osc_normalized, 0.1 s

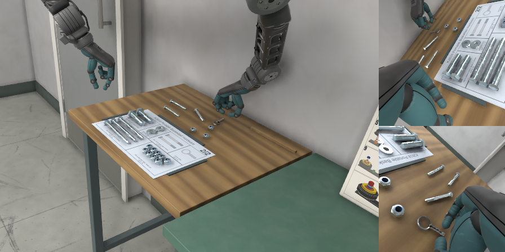R 501 -28 25, 0 0 -100, -28 96 0, 7, tips 17 31 106, 18 63 107, 6 43 74, -10 40 66. L 182 246 99, -8 5 -100, -84 54 9, 4, tips 15 -33 124, 16 -61 126, 6 -44 74, -10 -40 66. Base. Camera -296 -847 568, 55 70 -46, 80 -59 5

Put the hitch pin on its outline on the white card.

[-0.021, 0.037, -0.049, 0.000, 0.000, 0.000, 0.86, 0.000, 0.000, 0.000, 0.000, 0.000, 0.000, 0.000, 0.000, 0.000, 0.000, 0.000, 0.000, 0.000, 0.000, 0.000, 0.000, 0.000, 0.000, 0.91, 0.000, 0.000, 0.000, 0.000, 0.000, 0.000, 0.000, 0.000, 0.000, 0.000, 0.000, 0.000, 0.000, 0.000, 0.000]
